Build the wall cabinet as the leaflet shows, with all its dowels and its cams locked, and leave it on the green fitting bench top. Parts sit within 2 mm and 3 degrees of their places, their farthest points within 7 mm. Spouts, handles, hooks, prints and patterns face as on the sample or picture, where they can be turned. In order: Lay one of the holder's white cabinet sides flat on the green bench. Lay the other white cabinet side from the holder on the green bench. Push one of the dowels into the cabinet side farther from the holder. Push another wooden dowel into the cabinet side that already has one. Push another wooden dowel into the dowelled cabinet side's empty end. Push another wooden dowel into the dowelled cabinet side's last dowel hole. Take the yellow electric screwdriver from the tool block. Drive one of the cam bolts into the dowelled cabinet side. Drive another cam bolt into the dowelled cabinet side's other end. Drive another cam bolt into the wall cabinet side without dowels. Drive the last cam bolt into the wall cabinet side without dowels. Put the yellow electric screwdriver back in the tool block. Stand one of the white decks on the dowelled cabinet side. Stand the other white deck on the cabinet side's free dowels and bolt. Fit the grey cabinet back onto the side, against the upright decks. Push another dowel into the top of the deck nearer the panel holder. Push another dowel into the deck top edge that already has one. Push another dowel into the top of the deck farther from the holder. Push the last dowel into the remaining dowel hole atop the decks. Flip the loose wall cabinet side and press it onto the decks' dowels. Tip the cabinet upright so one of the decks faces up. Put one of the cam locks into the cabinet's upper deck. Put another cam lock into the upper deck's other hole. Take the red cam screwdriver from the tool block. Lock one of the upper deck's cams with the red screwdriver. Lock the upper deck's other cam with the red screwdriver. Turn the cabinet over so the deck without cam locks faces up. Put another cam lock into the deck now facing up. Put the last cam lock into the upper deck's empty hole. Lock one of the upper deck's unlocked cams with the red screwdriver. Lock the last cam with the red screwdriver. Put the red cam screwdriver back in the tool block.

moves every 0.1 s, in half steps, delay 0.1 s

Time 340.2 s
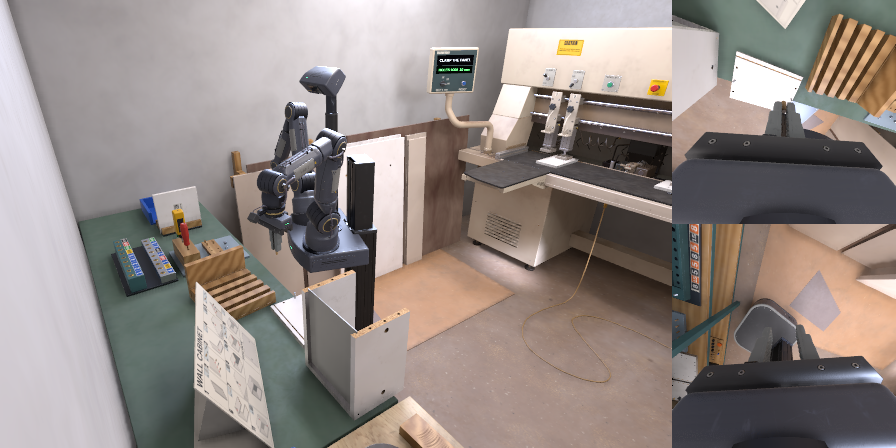C525 R426715766500600500550500586034e453586748 L454655532497600508424492565006e495586594

L573478421496512500500
L576480422496512500500
L576482422494514499500
L576484422493514500500
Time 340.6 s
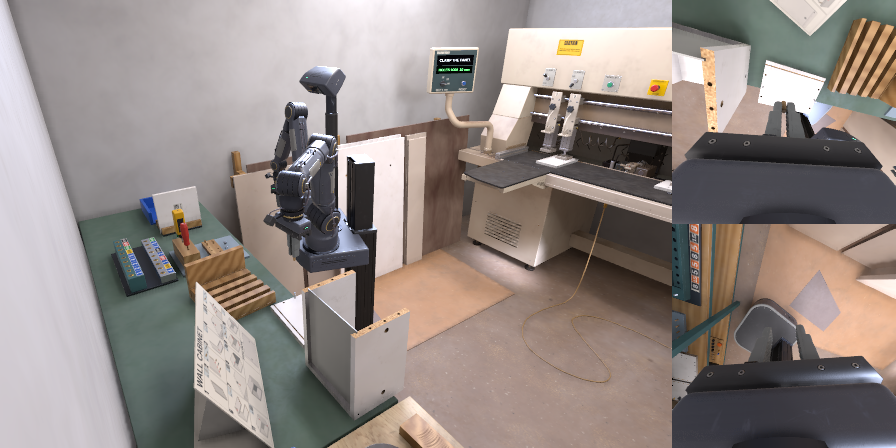C525 R426715766500600500550500586034e453586748 L470650514497600506430493571006e488588588

L570490423492516498500
L564500429491518496500
L541514453493514497500
L523524476496508498500
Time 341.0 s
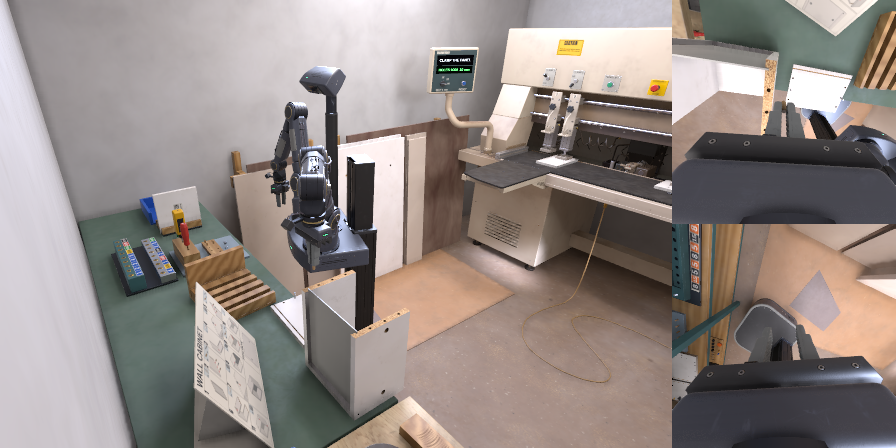C525 R426715766500600500550500586034e453586748 L486648497499600502439498579006e482595575

L507518493497504499500
L500506500
hold
hold
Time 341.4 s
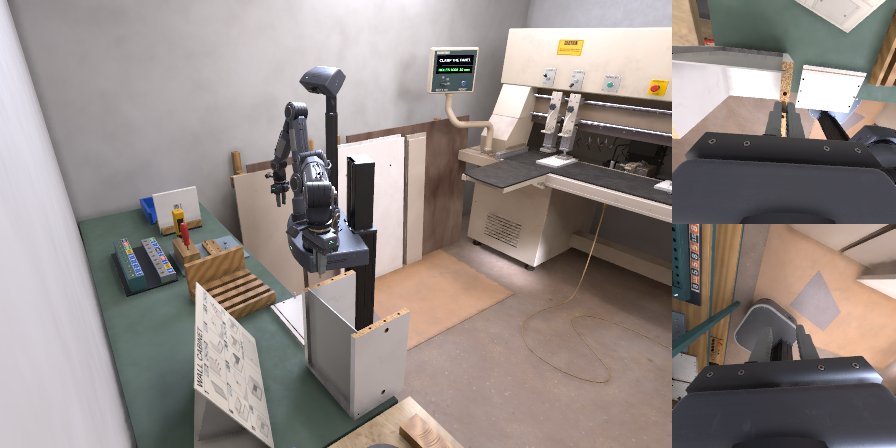C525 R426715766500600500550500586034e453586748 L489652493500600500442500582006e481597572

hold
hold
hold
hold
hold
L498500504
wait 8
L498502504
L497506502
L496508500
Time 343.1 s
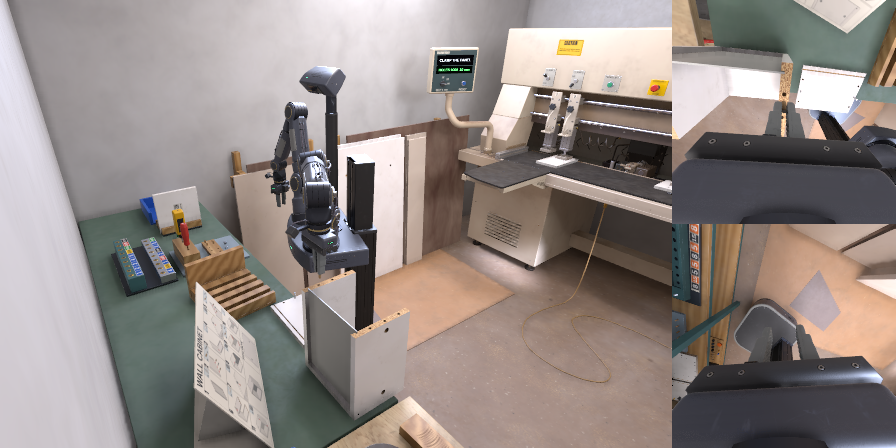C525 R426715766500600500550500586034e453586748 L488652493499600500442500581006e481597572

L496510500
L497510502
L497510502
L498510501
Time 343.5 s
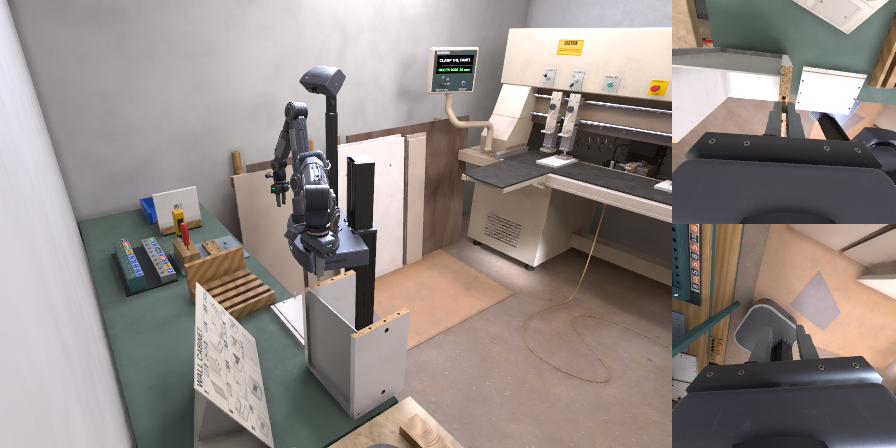C525 R426715766500600500550500586034e453586748 L488654493500600500442500581006e481597572

L499512503
L499512503
L499510503
L499510503
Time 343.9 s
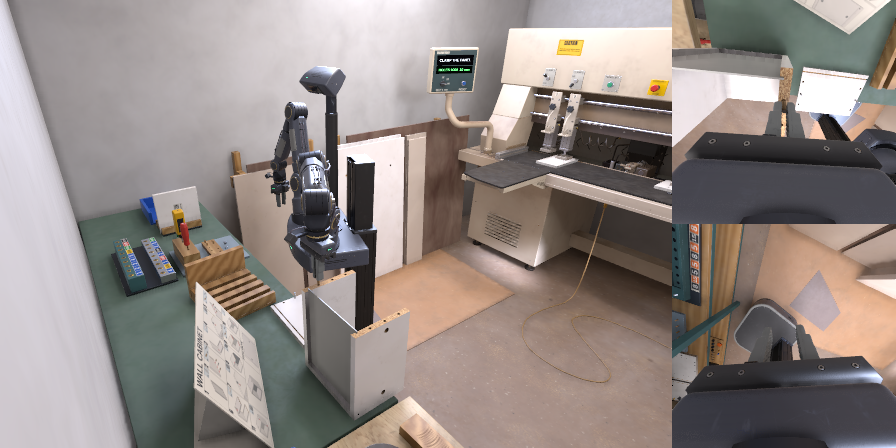C525 R426715766500600500550500586034e453586748 L487657493499600500442500581006e481598572

L499510503
L499510503
L499508503
hold
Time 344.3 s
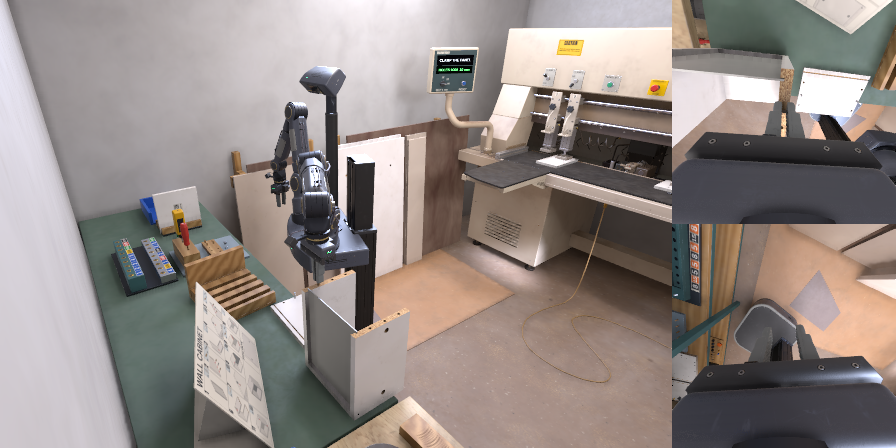C525 R426715766500600500550500586034e453586748 L487659493500600500442500581006e481598572

hold
L499506503
L499508503500500500510
hold
hold
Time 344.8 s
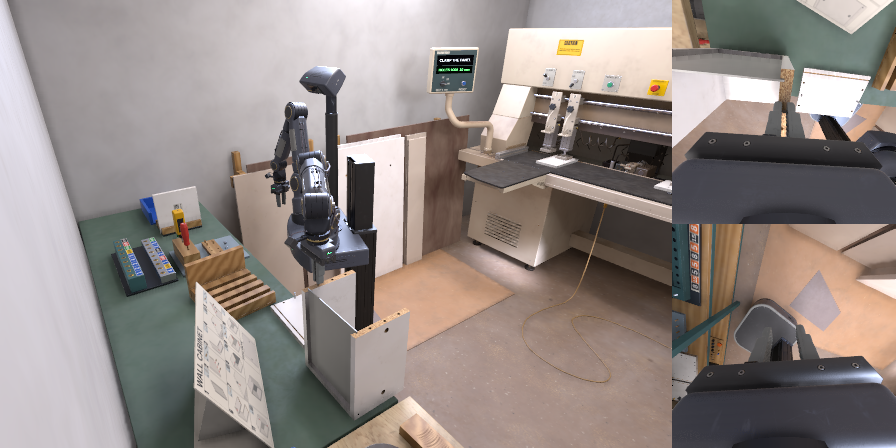C525 R426715766500600500550500586034e453586748 L487659493500600500442500581006e481598572

hold
hold
L500502504
L500498504
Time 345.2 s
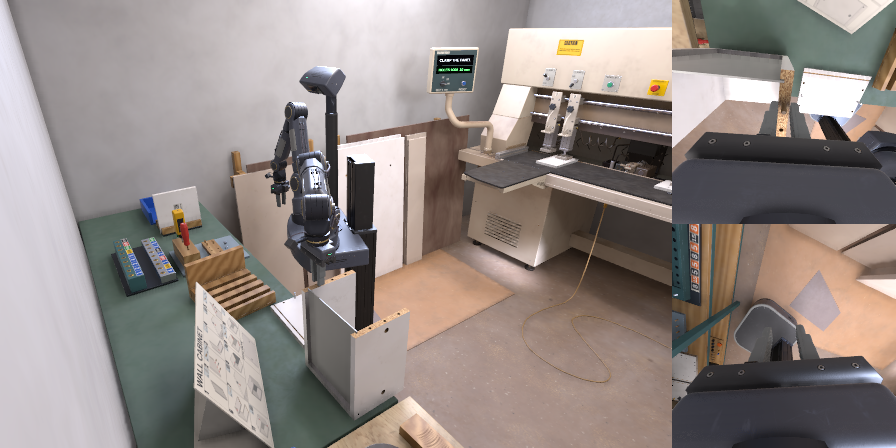C525 R426715766500600500550500586034e453586748 L487660493500600500442500581016e481598571

L499488503
L499480503
L500478504
L499480503
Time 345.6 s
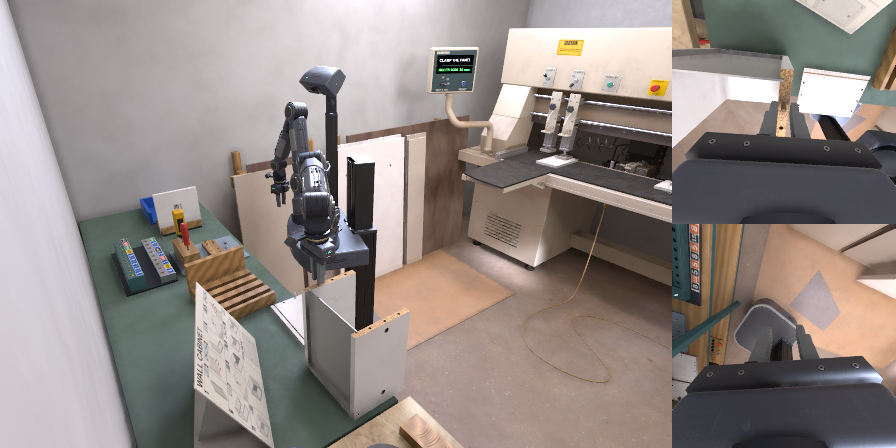C525 R426715766500600500550500586034e453586748 L487658493500600500442500581016e481598572

L499488503
hold
hold
L499498503500500500484
hold
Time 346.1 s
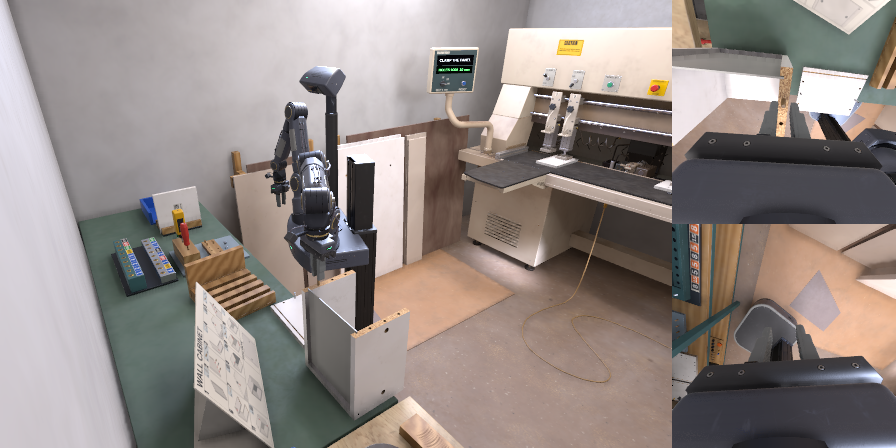C525 R426715766500600500550500586034e453586748 L487656493500600500442500581016e481597572

hold
hold
hold
hold
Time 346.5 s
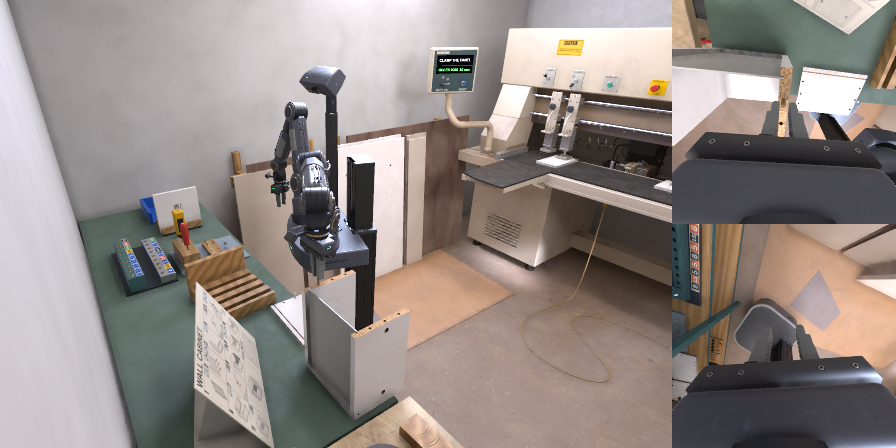C525 R426715766500600500550500586034e453586748 L487655493500600500442500581005e481598572

L499504503
L499514503
L499520503
L499522503
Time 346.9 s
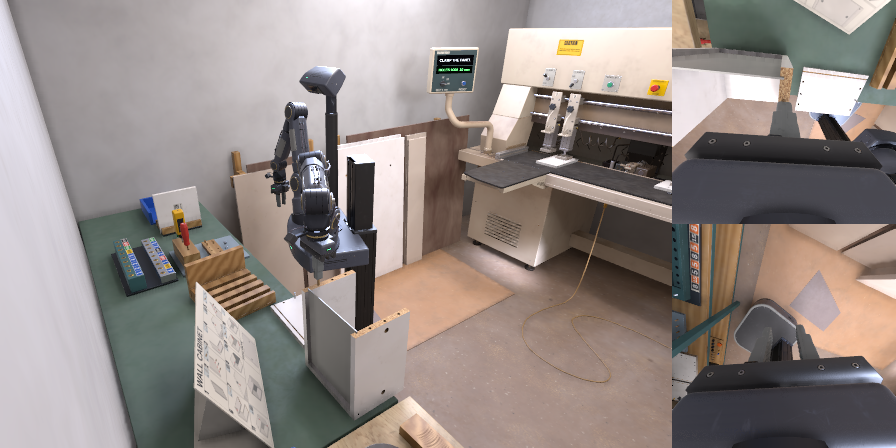C525 R426715766500600500550500586034e453586748 L487657493500600500442500581000e481598572

L499528503
L499530503
L499528503
hold
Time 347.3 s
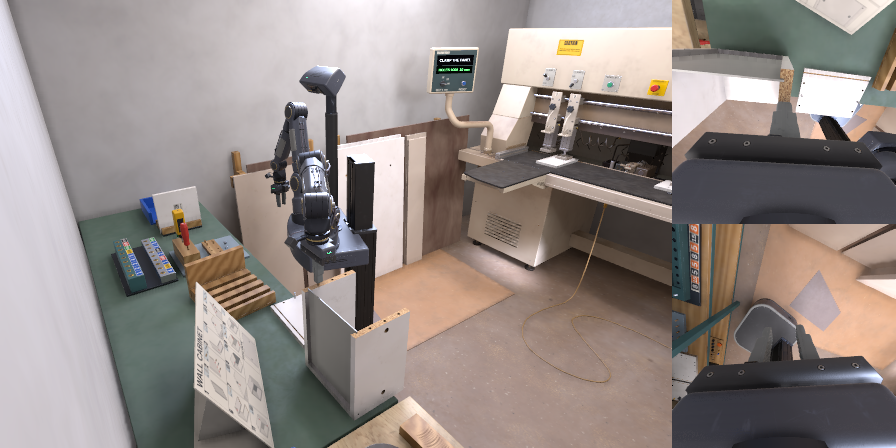C525 R426715766500600500550500586034e453586748 L487660493499600499442500581000e481598572

hold
hold
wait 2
L500502504
L497482507502500499520
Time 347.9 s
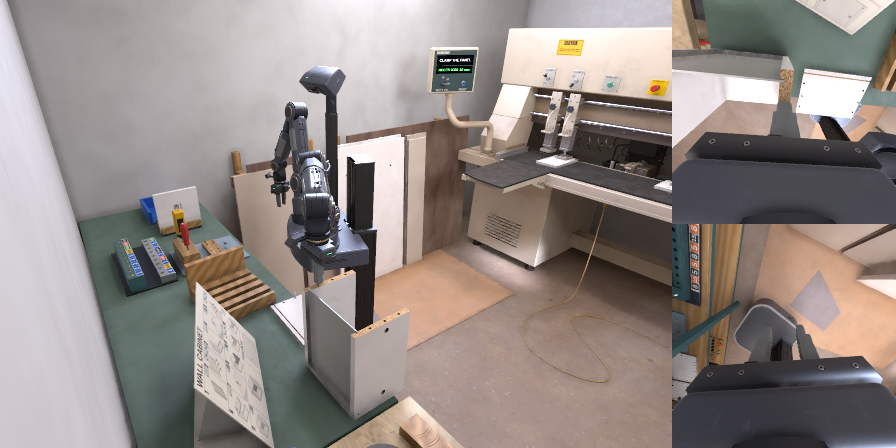C525 R426715766500600500550500586034e454586748 L487660493499600499442501581000e481598572

L488470519500496500500
L474468538500492500500
L457478563500488500500
L443488578500486500500
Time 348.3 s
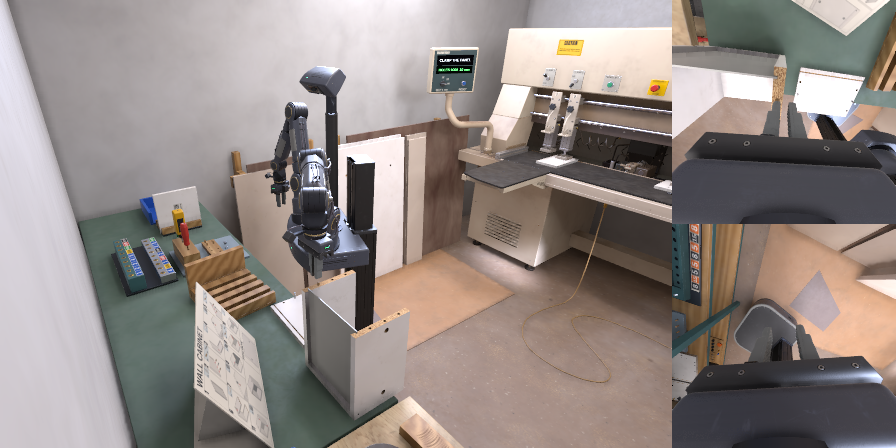C525 R426715765500600500550500586034e454586748 L485655496500600500440500580017e482595575

L436498590500486500500
L436506590500486500500
L435510592500486500500
L437512591500488500500
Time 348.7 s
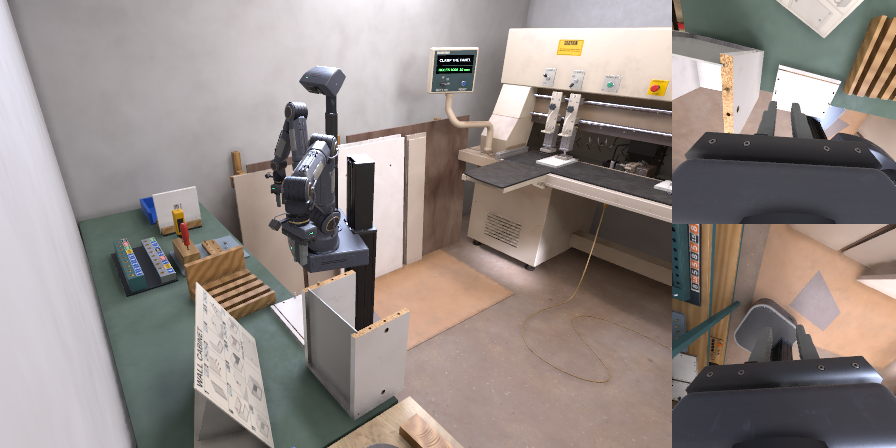C525 R426715766500600500550500586034e453586748 L473654511500600499433500574020e491587590

L435516592502490499500
L437518591503490501500
L435522592501488502500
L437522591500488500500
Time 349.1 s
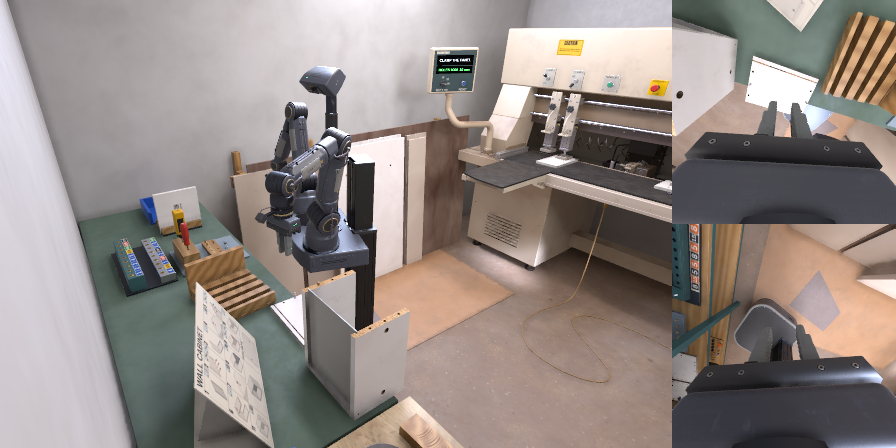C525 R426715766500600500550500586034e454586748 L458658533500600499426501567020e501586598

L437522589500490500500
L436524590501492502500
L437526591503492501500
L439526590503490501500
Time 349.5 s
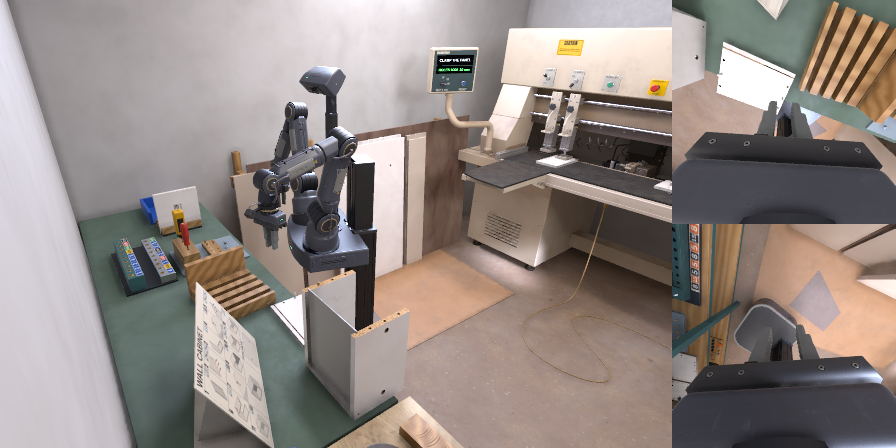C525 R426715766500600500550500586034e454586748 L446662550500600499422501562020e505586599

L439528588500490500500
L437528589500492500500
L437530589501492502500
L439530588501490502500
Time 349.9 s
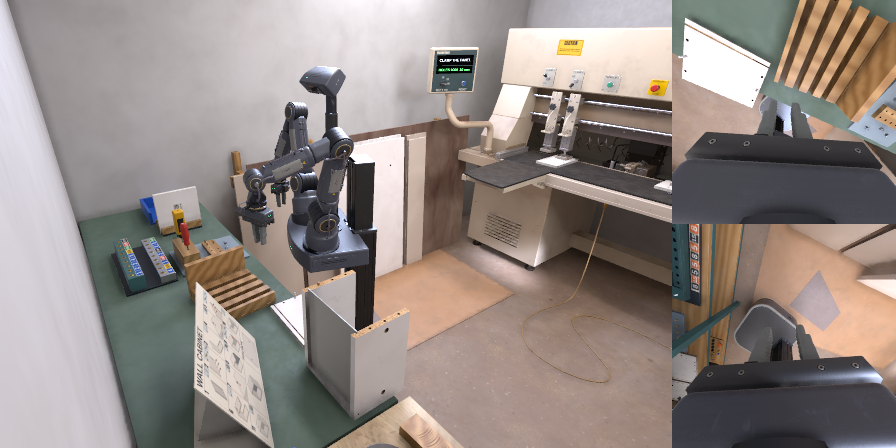C525 R426715766500600500550500586034e454586748 L431669571501600499417501556020e501586596

L439530588501490502500
L437530589500492500500
L439530588500492500500
L438532586501492502500
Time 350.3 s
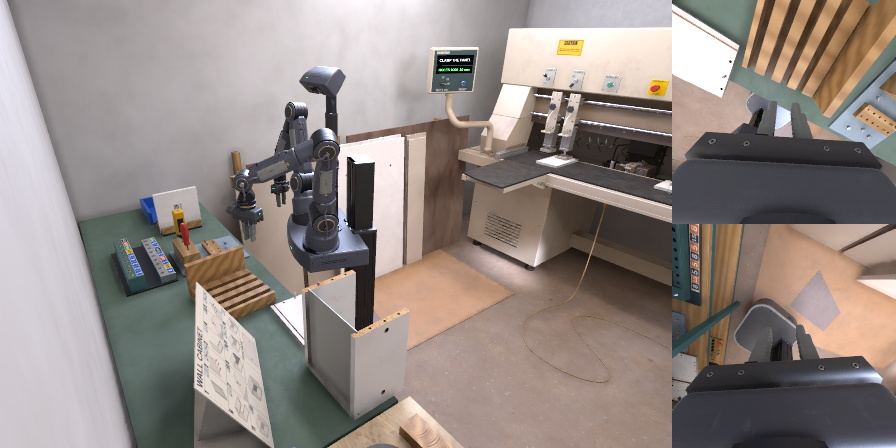C525 R426715766500600500550500586034e454586748 L418676590501600499414501551020e489586593

L438532586501492502500
L438532586501492502500
L439534588501492502500
L439534588500490500500
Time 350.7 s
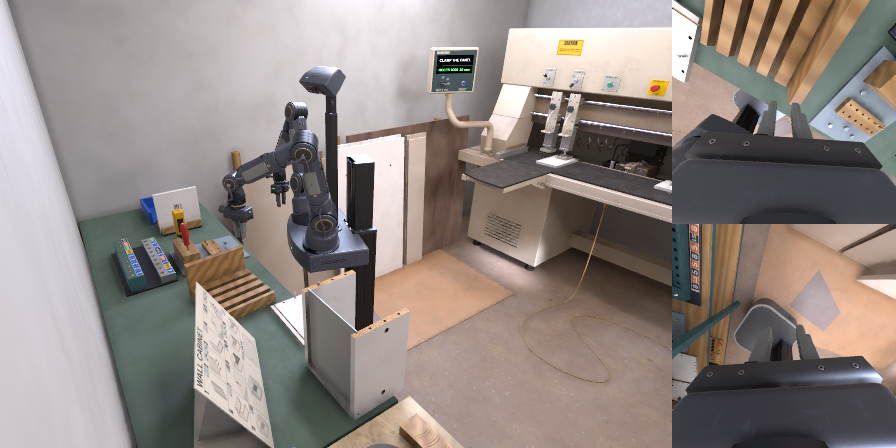C525 R425715766500600500550500586034e454586748 L404683608500600499411500545020e471588593

L440534585500490500500
L438534586501492502500
L438536586501492502500
L440536585501492502500
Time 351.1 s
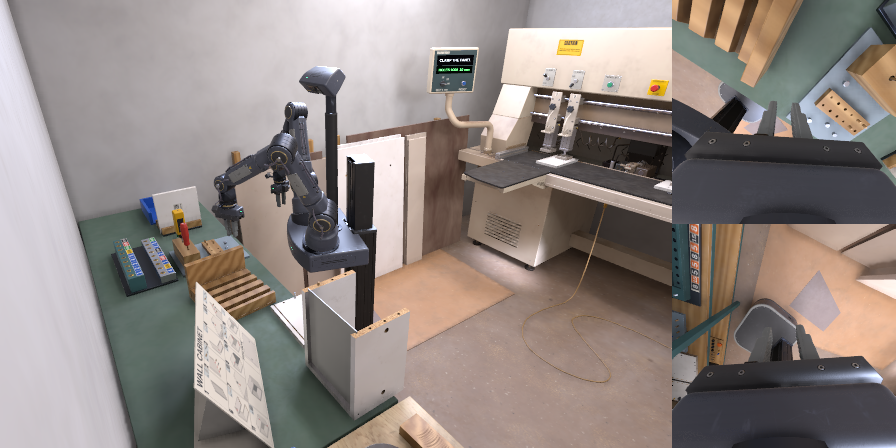C525 R425715766500600500550500586034e454586748 L391690627501600499408501539020e452592600

L440536585501492502500
L440536585500490500500
L439538583500490500500
L439538583501490502500
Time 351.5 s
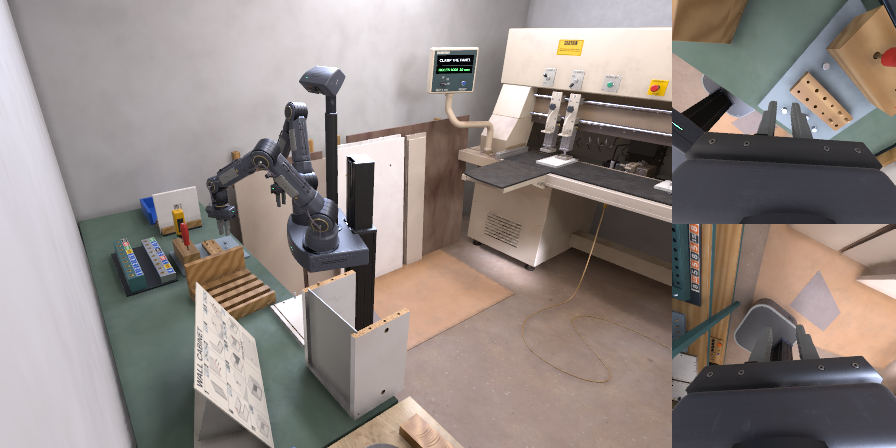C525 R425715766500600500550500586034e454586748 L379697643500600500406500534020e435600612

L437540584501490502500
L436540582501490502500e444564561
L438540579501490502500e450568560
L446538572501490502500e458568557
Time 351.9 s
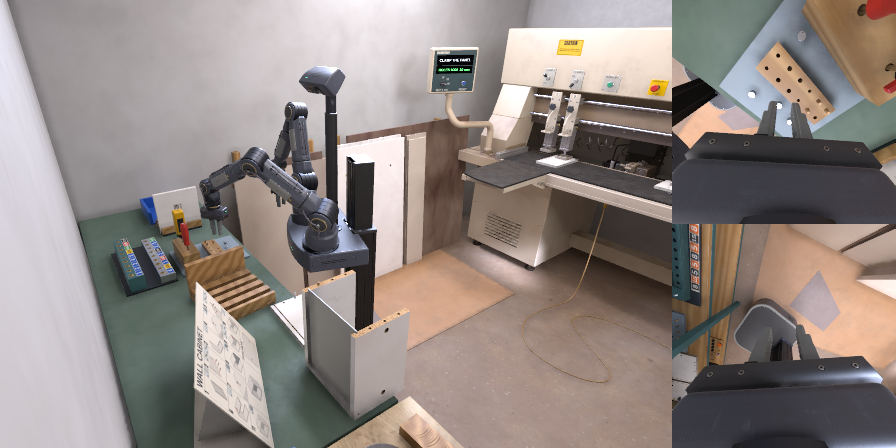C525 R425715766500600500550500586034e454586748 L364707663501600500403501526020e422612626

L462538549498492501500e470556542
L479536527
L494522509501498502500
L499508503
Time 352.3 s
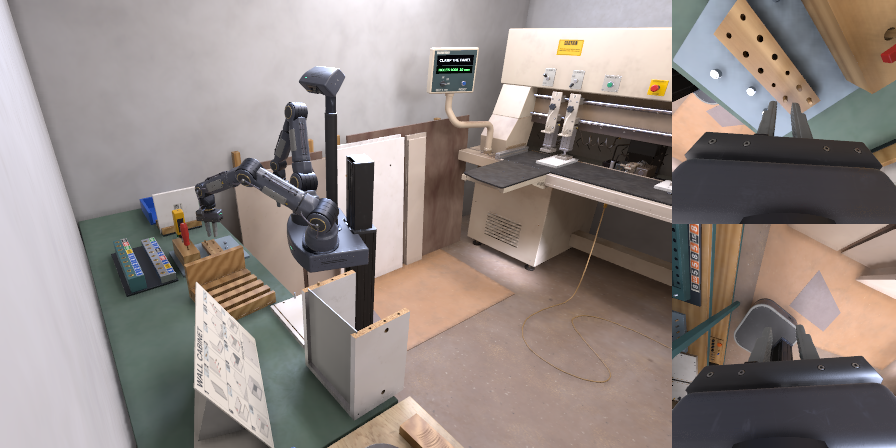C525 R425715766500600500550500586034e454586747 L355715674501600499402501520020e415625636

hold
hold
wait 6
L504500502
hold
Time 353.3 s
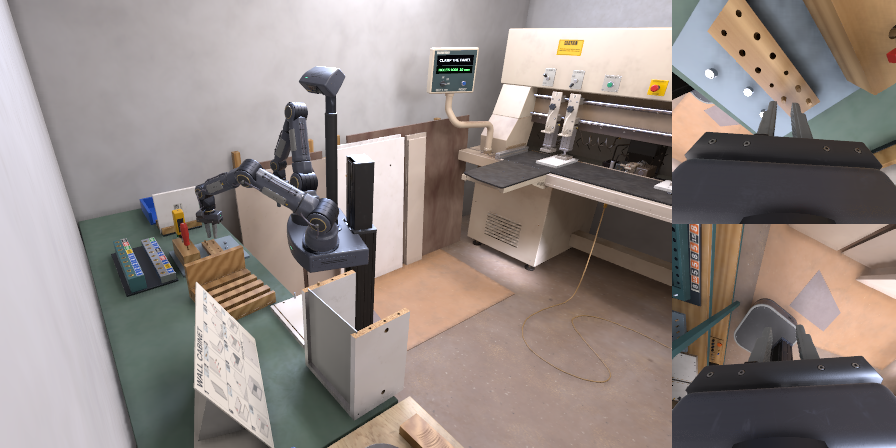C525 R425715766500600500550500586034e454586748 L355716674500600500402500520020e415625636

hold
L501500502
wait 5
L501514502
L499528503
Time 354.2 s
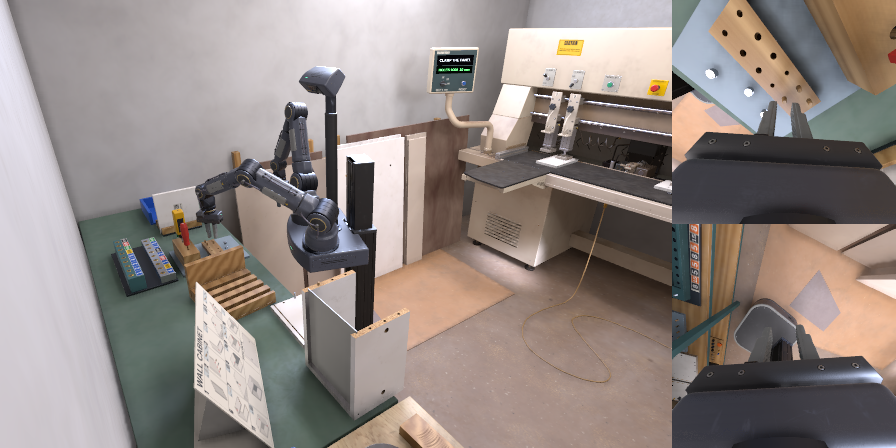C525 R425715766500600500550500586034e454586748 L355717674500600500402500520020e415625636

L501534502
L501528502498500501480
L501518502
hold
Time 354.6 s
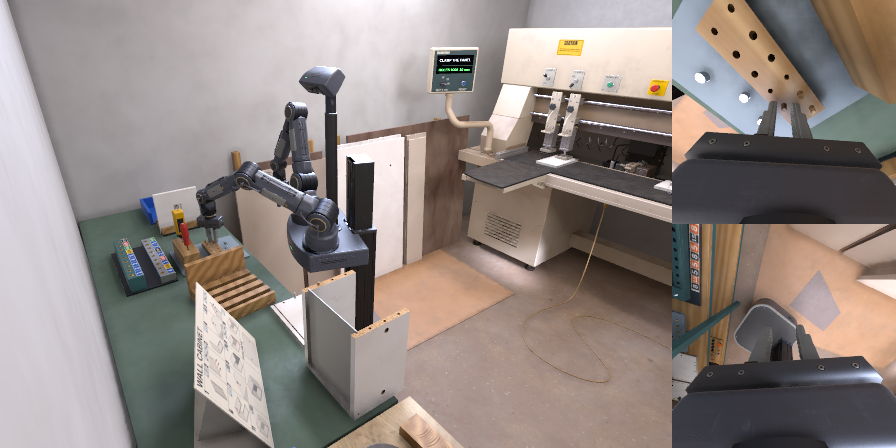C525 R425715766500600500550500586034e454586748 L355723674500600500402500520020e413628636

hold
L501500502
hold
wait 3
L501482502
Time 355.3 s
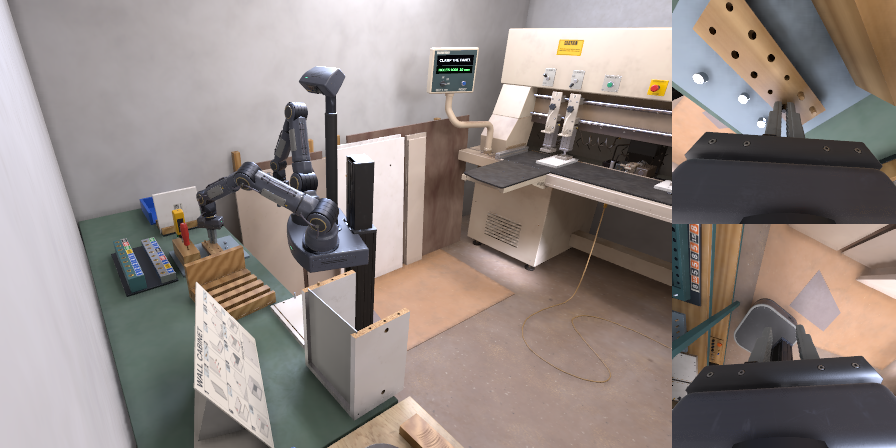C525 R425715766500600500550500586034e454586747 L355724674500600500402500520006e413628637

L501460502
L503438501500502500500
L508428495497504502500
L522434475489510509500
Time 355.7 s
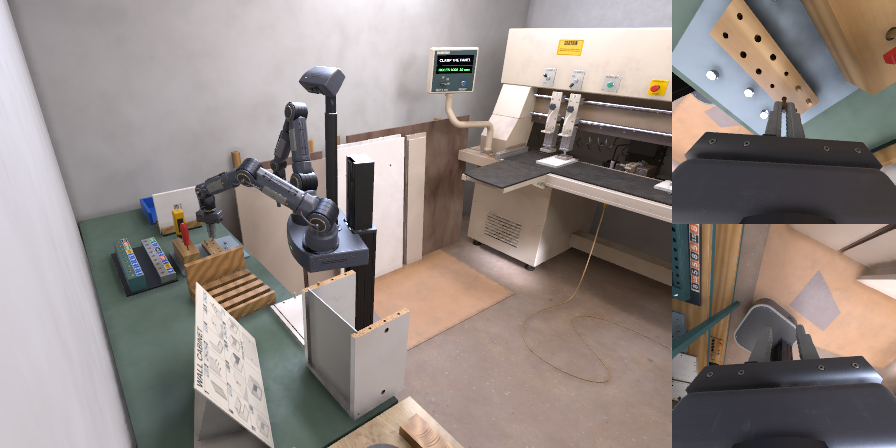C525 R425715766500600500550500586034e454586747 L355714673500600499402500520006e415624636

L535444454483516515500
L545450436480520517500
L552452428476522518500
L554450421475520513500e569430467
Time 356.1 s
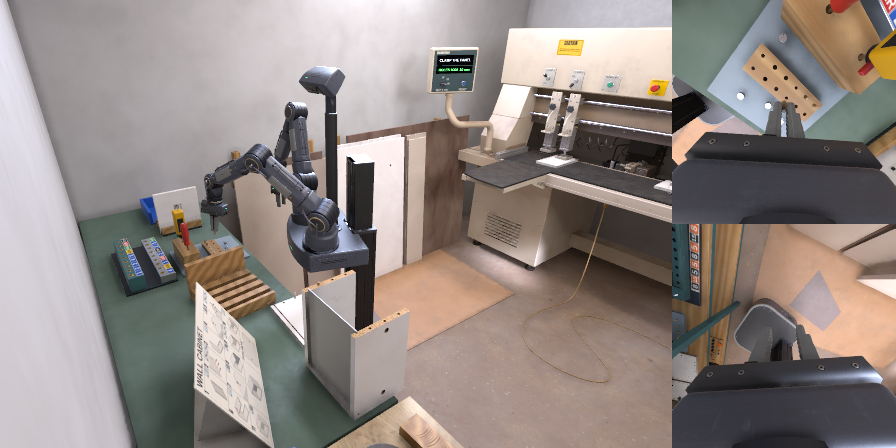C525 R425715766500600500550500586034e454586748 L363702662487598488406492533006e426609632

L556448420476516510500e570440461
L558446419478514509500
L558448423480512506500
L559448421482510504500
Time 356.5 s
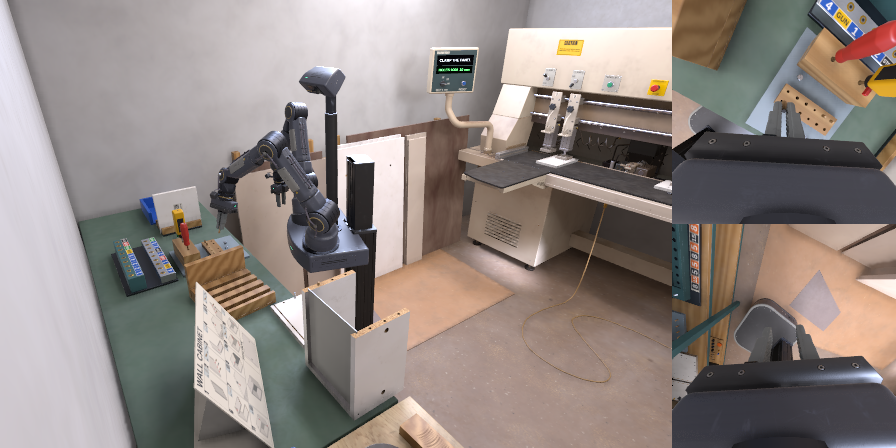C525 R425715766500600500550500586034e454586747 L375690644477594474412491546006e442595624

L559448421482508504500
L562448419482506502500
L563450420484504501500
L564452422486504500500
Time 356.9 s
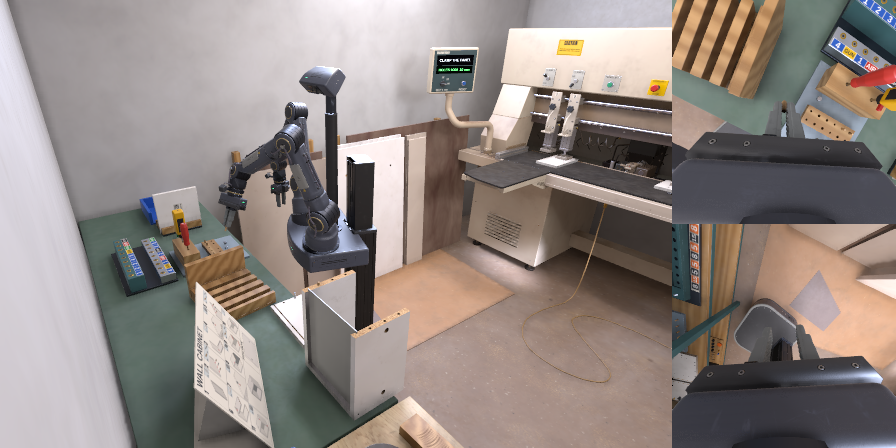C525 R425715766500600500550500586034e454586747 L386681629473590466415494552006e459587614

L564454425485504498500
L564456422486502497500
L566456424489502497500
L569456422489502497500
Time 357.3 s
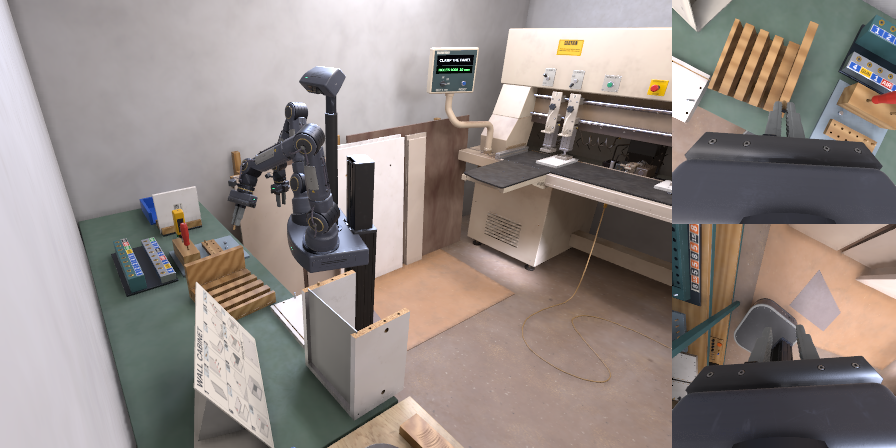C525 R425715766500600500550500586034e454586747 L402669609472586457417500555006e477584603

L568460424491500496500
L570462423491500494500
L572462422491500494500
L570464423492500495500
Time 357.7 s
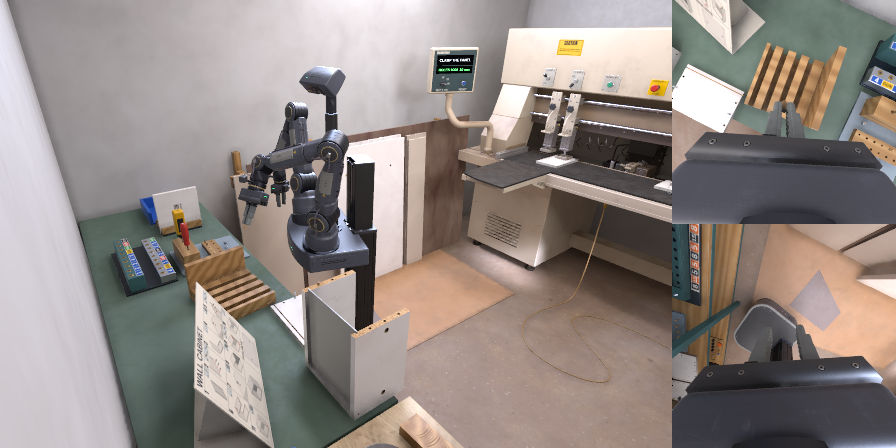C525 R426715766500600500550500586034e454586748 L417661592473584452417506556006e499587592

L573466421494500494500
L574470423495500492500
L574472426496500490500
L574472423497500492500
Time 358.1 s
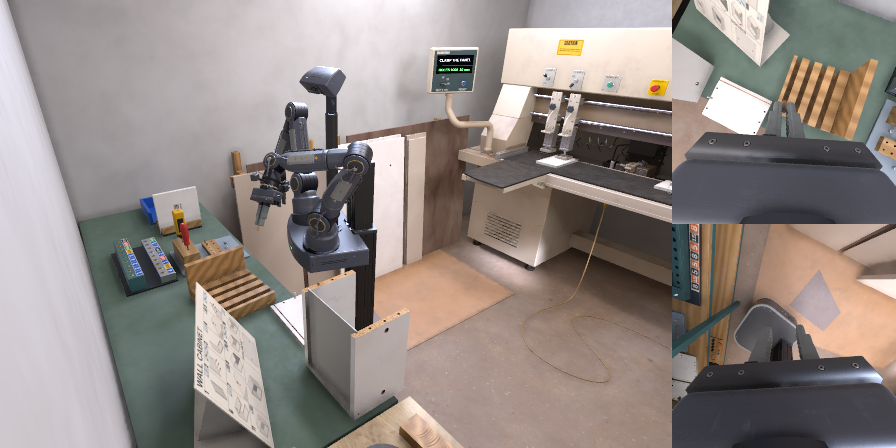C525 R426715766500600500550500586034e454586748 L433654575477583449418512556006e519596586

L576474422497500492500e578554493
L578476425499500491500e568552495
L577478426501500490500e560548502
L577482426503500489500e552544508
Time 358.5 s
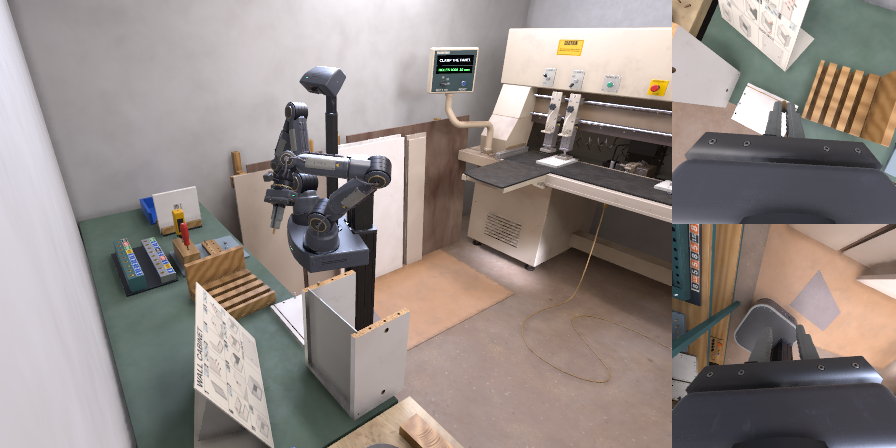C525 R426715766500600500550500586034e454586748 L450649557482584449420517557006e536607584

L577484426504500491500e543540508
L580486424505500490500e539536509
L579488427507502489500e529528508
L578492428507502489500e521524503
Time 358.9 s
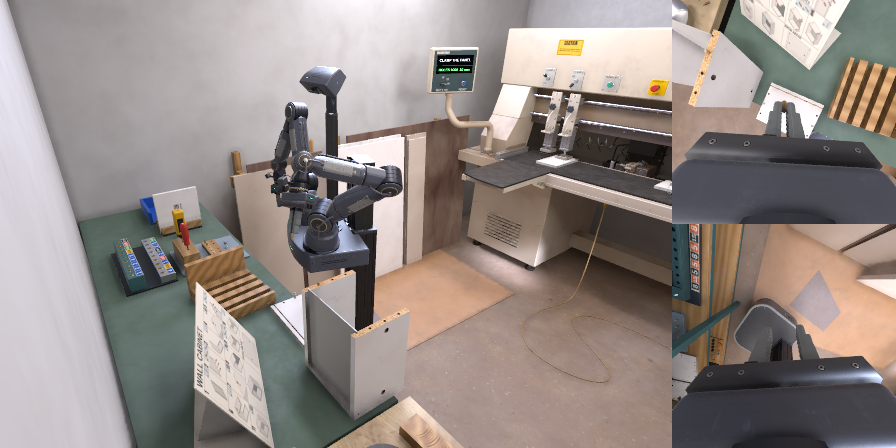C525 R426715766500600500550500586034e454586748 L468646541487587453421520559006e546617586

L578494428510504489500e513518499
L580498429514506489500e506514494
L579500430516506488500e499508487
L577504431520510487500e485490488
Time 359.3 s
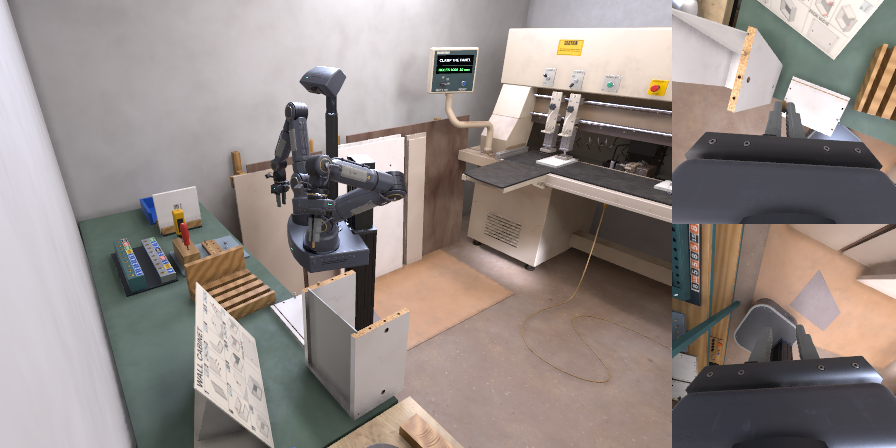C525 R426715766500600500550500586034e454586748 L485645525493592462426520564006e550621586

L575506434525512487500e474474488
L568508443529516489500e461466482
L557508452530518491500e451464474
L541506467528518492500e448470466
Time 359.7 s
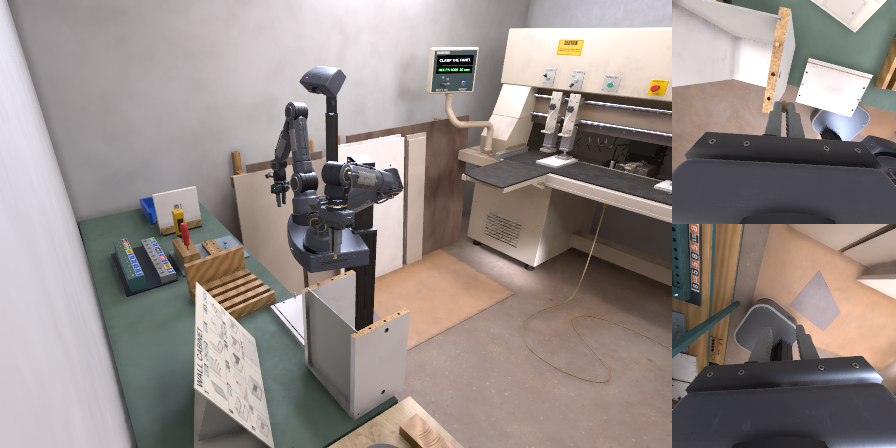C525 R426715766500600500550500586034e454586748 L501647511497598482434512574006e545617583

L528506478526516496500e452480464
L514516489517510497500e468488475
L507526496508506497500e483492487
L502520499504504500500e492496495
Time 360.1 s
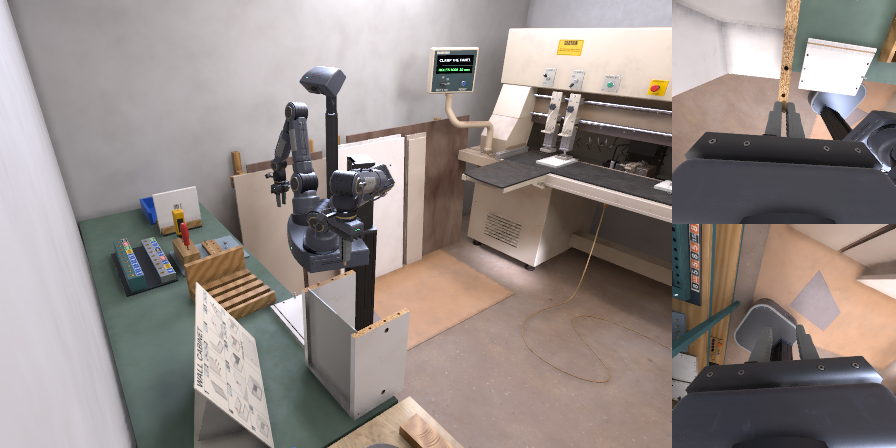C525 R426715766500600500550500586034e454586748 L507650506500600499442501581006e536612578

Le495500496
hold
hold
hold
hold
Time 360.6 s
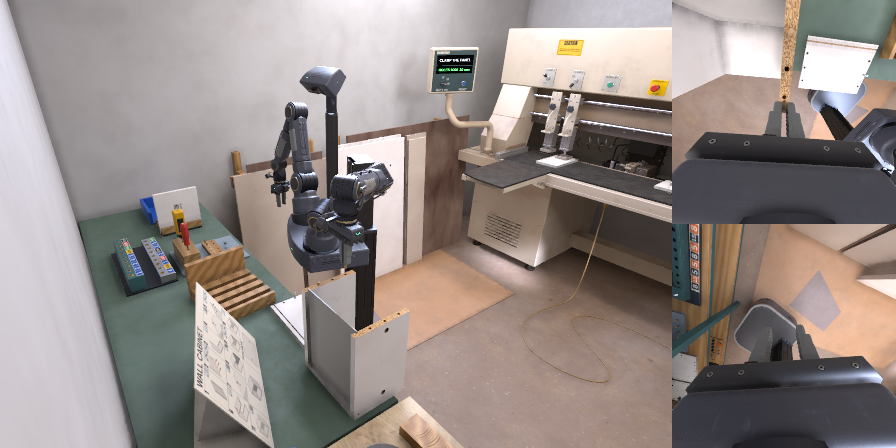C525 R426715766500600500550500586034e454586748 L507652506500600500443500582006e535611578

hold
hold
hold
L498498504
hold
L498500504
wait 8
L498504504
L498508504
L499510503
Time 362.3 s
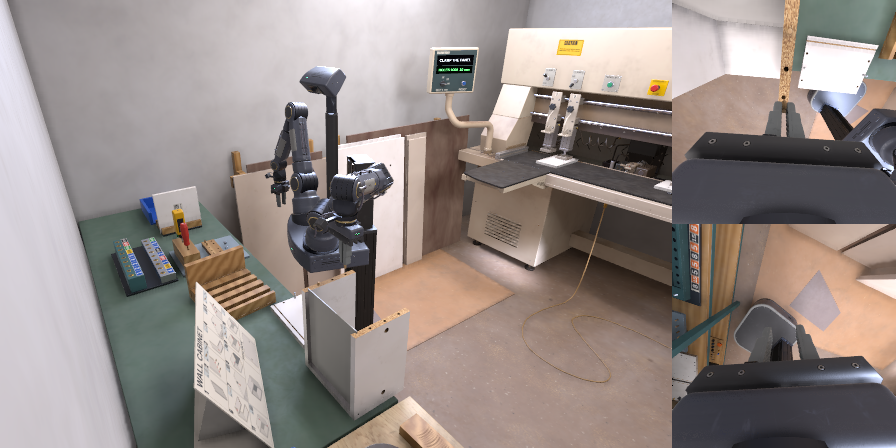C525 R426715766500600500550500586034e454586748 L507652506500600500443500582006e535611578

L501510502
L499510503
L499512503
L499512503
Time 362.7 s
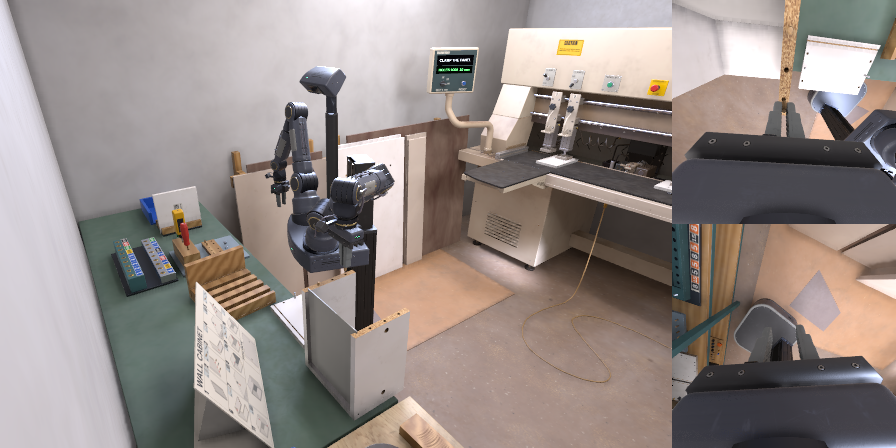C525 R426715766500600500550500586034e454586748 L507655506500600500443500582006e536612578

L499512503
L499510503
L499510503
L499510503
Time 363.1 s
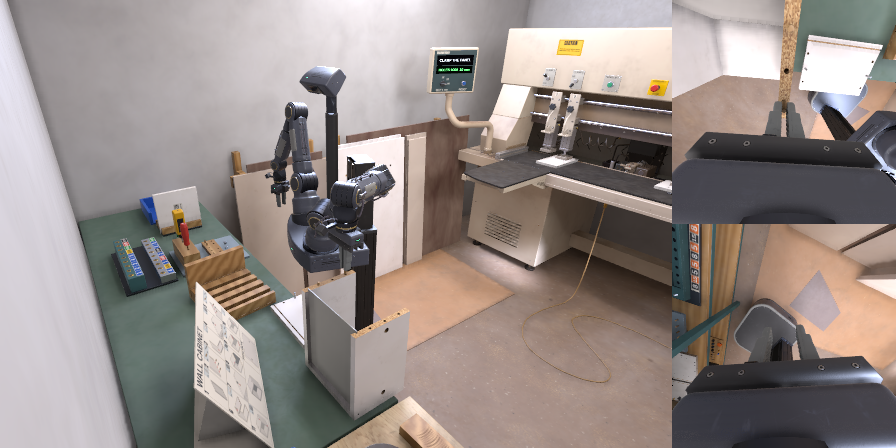C525 R426715766500600500550500586034e454586748 L507657506500600500443500582006e537613578

L498510504
L498508504
L497506502
hold
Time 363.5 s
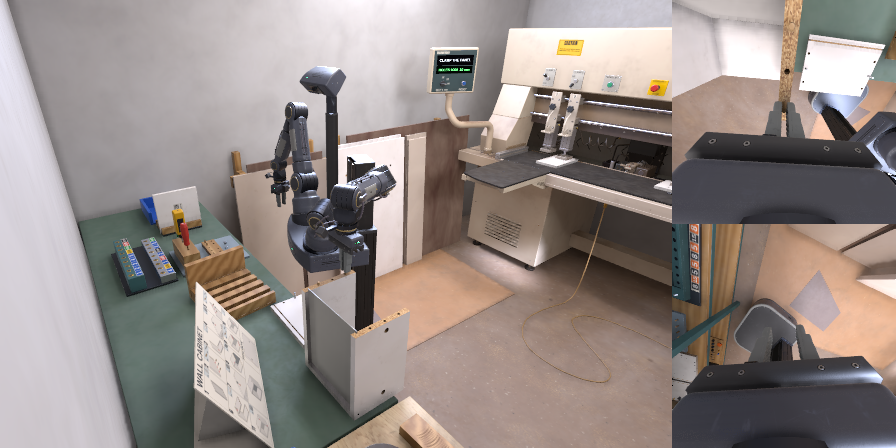C525 R426715766500600500550500586034e453586748 L507659507500600500443500582006e538613578

hold
L497506502
L497508502500500500510
hold
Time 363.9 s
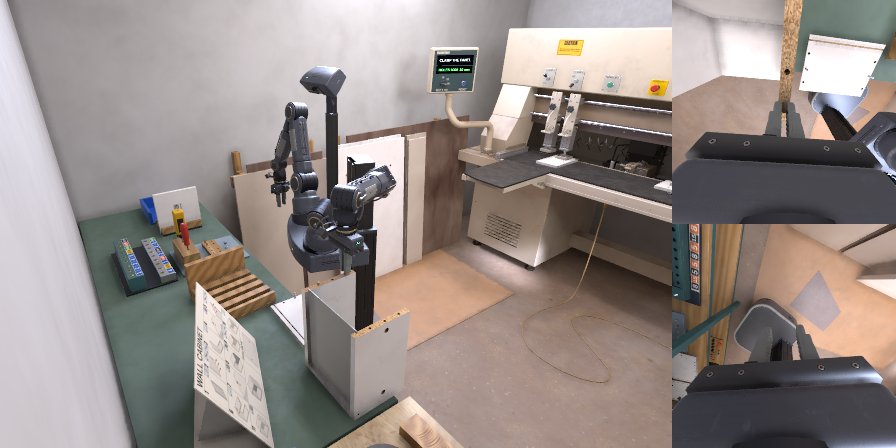C525 R426715766500600500550500586034e453586748 L507660506500600500443500582006e538613578

hold
hold
hold
L499498503
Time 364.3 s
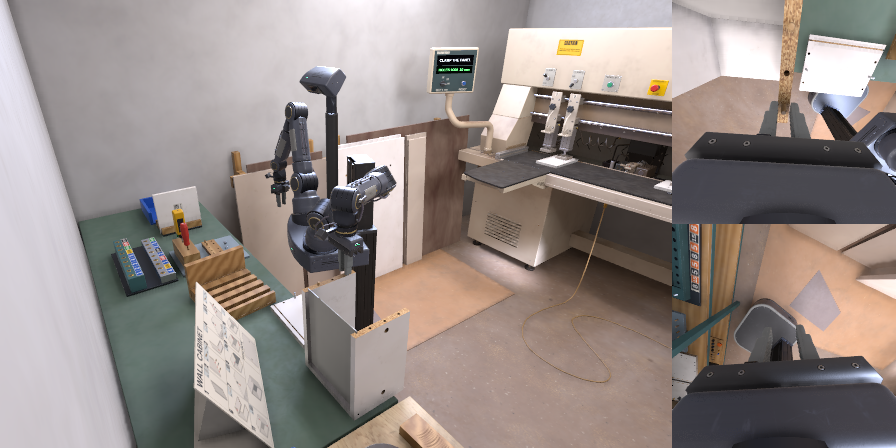C525 R426715766500600500550500586034e454586748 L507660506500600500443500582016e538614578

hold
L499490503
L499480503
L498476504
L498480504
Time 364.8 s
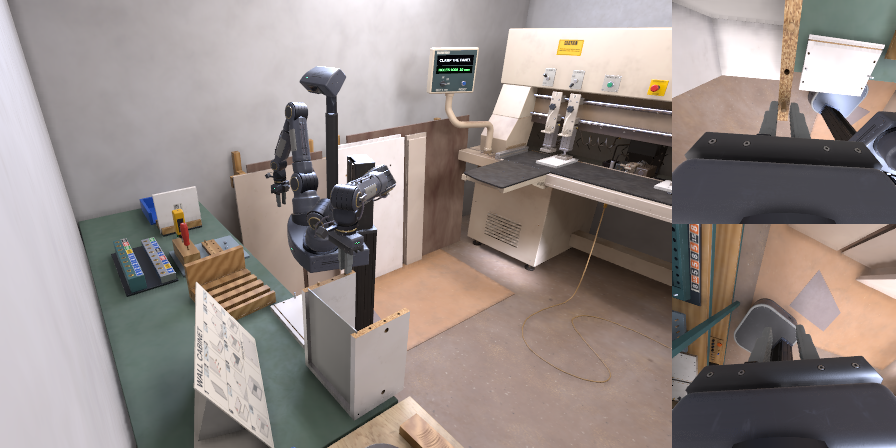C525 R426715766500600500550500586034e454586748 L507658506500600500443500582016e537613578

L499488503
hold
hold
L497500502500500500484
